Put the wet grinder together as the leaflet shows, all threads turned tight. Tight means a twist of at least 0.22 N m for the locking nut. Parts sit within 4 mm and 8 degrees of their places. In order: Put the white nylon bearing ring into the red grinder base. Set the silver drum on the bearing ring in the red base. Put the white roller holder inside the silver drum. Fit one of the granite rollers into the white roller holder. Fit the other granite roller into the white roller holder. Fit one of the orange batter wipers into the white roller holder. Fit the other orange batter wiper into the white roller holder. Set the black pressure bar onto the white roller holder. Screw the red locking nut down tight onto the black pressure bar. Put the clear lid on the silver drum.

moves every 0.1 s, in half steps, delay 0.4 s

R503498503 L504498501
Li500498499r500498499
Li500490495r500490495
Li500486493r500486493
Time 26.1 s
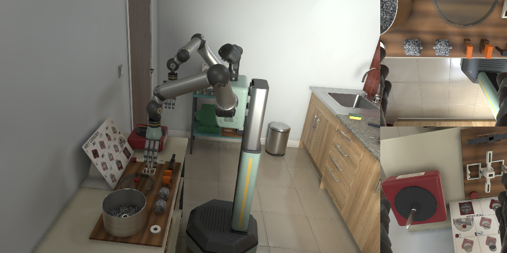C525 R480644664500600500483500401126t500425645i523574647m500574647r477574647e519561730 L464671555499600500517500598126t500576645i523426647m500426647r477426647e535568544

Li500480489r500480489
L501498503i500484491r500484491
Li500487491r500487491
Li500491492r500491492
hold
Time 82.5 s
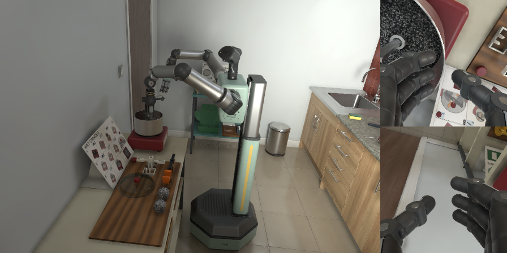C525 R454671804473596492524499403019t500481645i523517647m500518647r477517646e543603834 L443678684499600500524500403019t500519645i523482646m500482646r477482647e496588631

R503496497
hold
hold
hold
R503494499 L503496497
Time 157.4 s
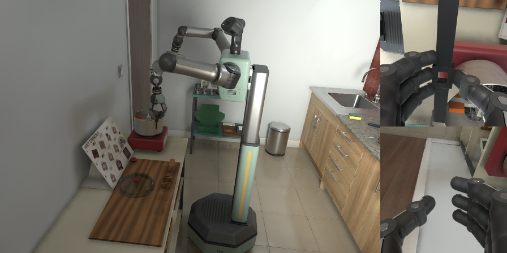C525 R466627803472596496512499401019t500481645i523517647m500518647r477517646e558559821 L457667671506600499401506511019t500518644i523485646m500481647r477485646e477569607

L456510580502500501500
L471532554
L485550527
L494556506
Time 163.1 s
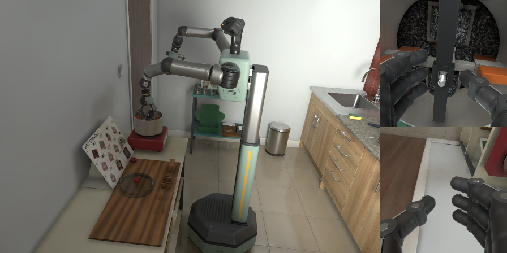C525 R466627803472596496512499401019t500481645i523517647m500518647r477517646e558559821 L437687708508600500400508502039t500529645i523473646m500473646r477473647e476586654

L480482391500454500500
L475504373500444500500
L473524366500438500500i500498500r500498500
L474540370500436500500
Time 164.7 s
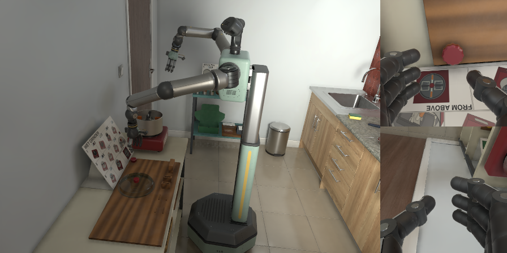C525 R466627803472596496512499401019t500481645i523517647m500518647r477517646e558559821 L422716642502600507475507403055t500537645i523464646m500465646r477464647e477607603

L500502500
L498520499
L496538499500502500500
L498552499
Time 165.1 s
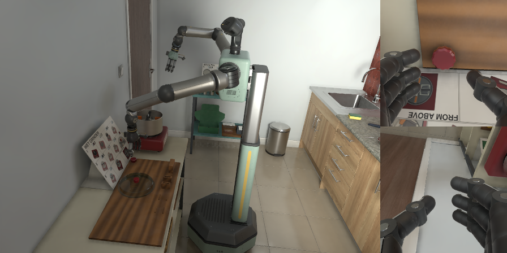C525 R466627803472596496512499401019t500481645i523517647m500518647r477517646e558559821 L422720639500600507483507402055t500537645i523464646m500465646r477464647e478610602

L497554501t500498500i500502500m500501500r500502500
L502546501t500497500i500501500
L504530501t500491499i500504500m500504500r500505500
L502514501t500499500i500501500m500501500r500501500
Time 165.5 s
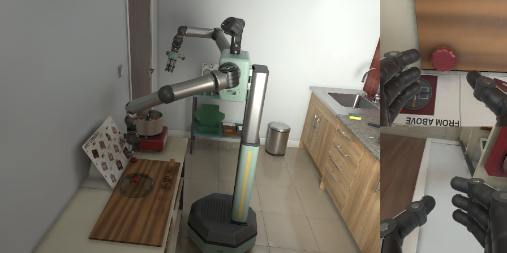C525 R466627803472596496512499401019t500481645i523517647m500518647r477517646e558559821 L421724639501600507482507402055t500537645i523464646m500465646r477464647e477613605

Li500501500m500501500
hold
Lt500498500i500502500m500502500r500502500
Lt500494500i500505500m500505500r500506500
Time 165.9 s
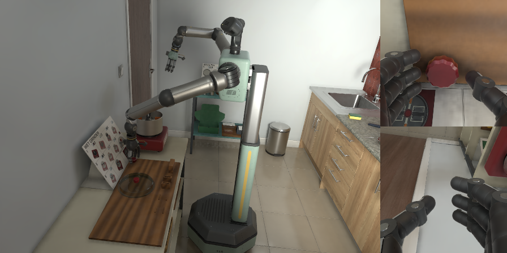C525 R466627803472596496512499401019t500481645i523517647m500518647r477517646e558559821 L420734640501600507482507402052t500535645i523465646m500466646r477466647e478620611

Lt500490500i500508500m500508500r500509500
Lt500488500i500511500m500511500r500511500
Lt500496500i500504500m500504500r500503500
Lt500492498i500503499m500504499r500504499
Lt500482493i500507498m500511497r500508497
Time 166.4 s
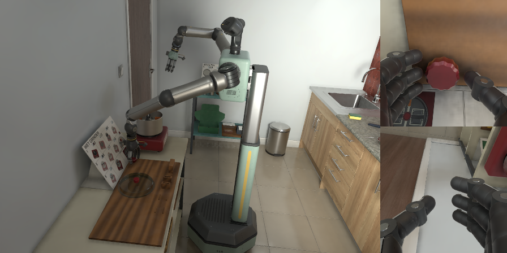C525 R466627803472596496512499401019t500481645i523517647m500518647r477517646e558559821 L420735640501600507482507402047t500533645i523468647m500468646r477468647e478620612

Lt500471487i500513496m500517495r500514495
Lt500474488i500512496m500519494
Lt500474489i500513496m500526492r500511497
Lt500476489i500514496m500529491r500506499
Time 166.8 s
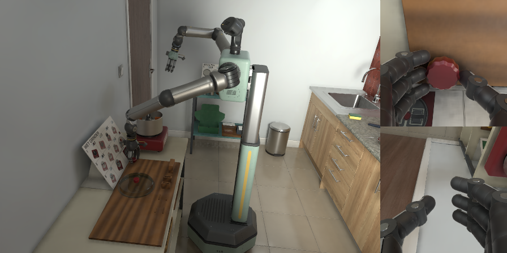C525 R466627803472596496512499401019t500481645i523517647m500518647r477517646e558559821 L420735640500600507482507402037t500527645i523476646m500472647r477476647e478620612

hold
Lr500502500
L504492499
L504470501e492476493
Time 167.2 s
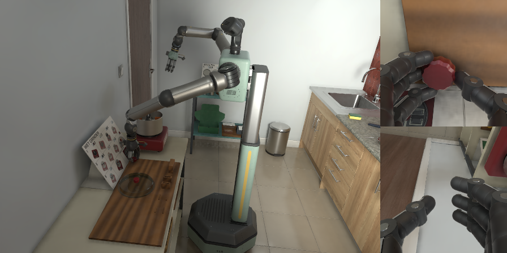C525 R466627803472596496512499401019t500481645i523517647m500518647r477517646e558559821 L420735640500600507482507402033t500520643i523480645m500469647r477487643e478620612

L505442506500496500500
L510416522500476500500
L517400541503456499500
L519392554503446499500
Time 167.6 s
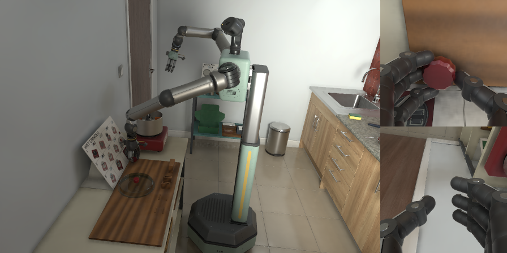C525 R466627803472596496512499401019t500481645i523517647m500518647r477517646e558559821 L420735640500600507482507402033t500520643i523480645m500470647r477488643e478620612

L521392559503442499500
L520392563502440501500e495460496
L519394560502438501500e491460508
L518394562503440499500e490446520
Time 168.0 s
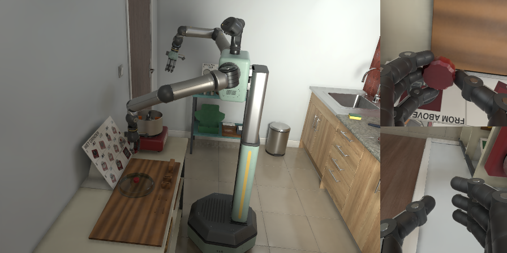C525 R466627803472596496512499401019t500481645i523517647m500518647r477517646e558559821 L422719645499600508498508400033t500520643i523480645m500470647r477488644e477610603

L520404557503444499500e487432527
Re496500499 L517424545502456501500e490436531
L515446538500466500500e492452531
L514460548502466501500t500477490i500514495m500529490r500503499e492458546
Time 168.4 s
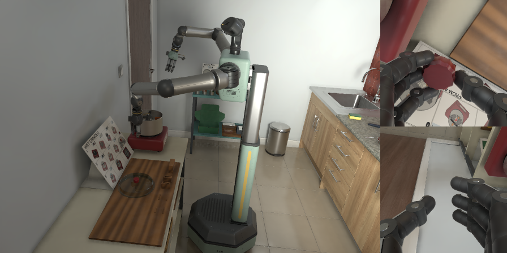C525 R466627803472596496512499401019t500481645i523517647m500518647r477517646e558559821 L425695658495600508541510409033t500520643i523480645m500470647r477488644e477601600

L520472563502462501500e491462556
L526486584502454501500e489478574
L532496606501446503500e488496597
L536506614501444503500e494498611
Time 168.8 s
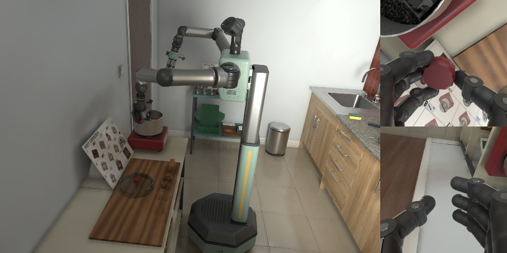C525 R466627803472596496512499401019t500481645i523517647m500518647r477517646e558559821 L429678669492599507569511428033t500520643i523480645m500470647r477488644e475588605

L533502609501446503500e502496614
L526500586501454503500
L519500558501468503500
L511500524502484501500
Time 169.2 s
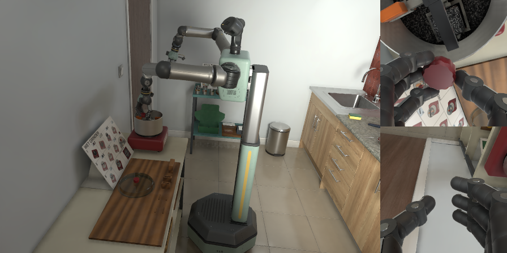C525 R466627803472596496512499401019t500481645i523517647m500518647r477517646e558559821 L433675687489599505589512456033t500521643i523481645m500470647r477489643e472583620

hold
L501498496
hold
L503500499500500500500
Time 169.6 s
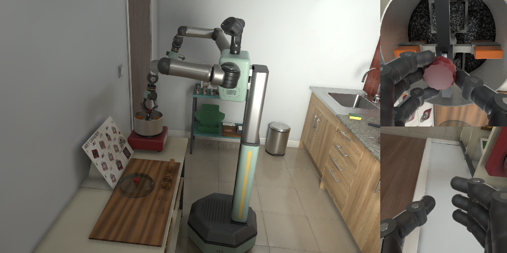C525 R466628804472596496512499401019t500481645i523517647m500518647r477517646e558559821 L439676707487599501598513487033t500521643i523481645m500470647r477489643e473583639

L501508496
L499518496498498499500
L499522496
L501520496
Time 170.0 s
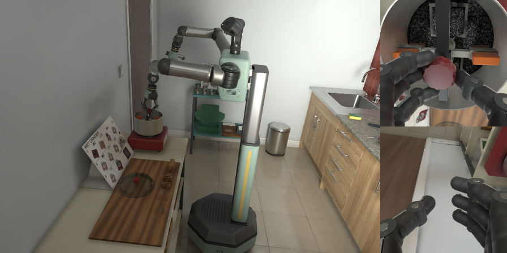C525 R466627803472596496512499401019t500481645i523517647m500518647r477517646e558559821 L439676707487599502599513489033t500521643i523481645m500470647r477489643e473584640

L501512496
hold
hold
hold
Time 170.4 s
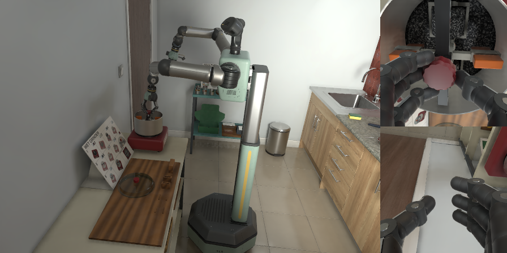C525 R466627803472596496512499401019t500481645i523517647m500518647r477517646e558559821 L439680707488599500599512490033t500521643i523481645m500470647r477489643e473586641

L499500496500550500500
L498500493500600500500e498478479
L496500492500620500500
L495500494500620500500e502472494
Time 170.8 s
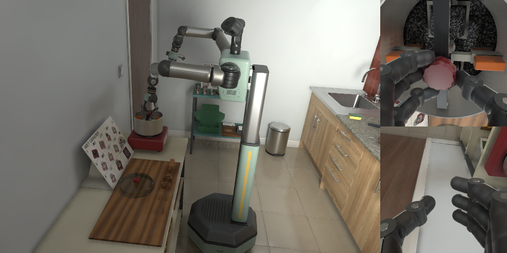C525 R466627803472596496512499401019t500481645i523517647m500518647r477517646e558559821 L439681707488599501599512490033t500521643i523481645m500470647r477489643e473587642

L494500498498622499500
L496500501496622499500
L497500503496618499500t500477491r500501500e510478541
L499498504494620498500
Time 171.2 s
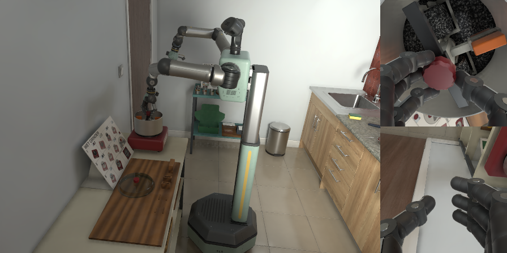C525 R466627803472596496512499401019t500481645i523517647m500518647r477517646e558559821 L438681706490599507578512438033t500521643i523481645m500470647r477489643e473583638

L501498504494620500500
L503498505495618503500
L505498504497620503500i500511496m500526491r500499500
L506498502497618503500e515490540
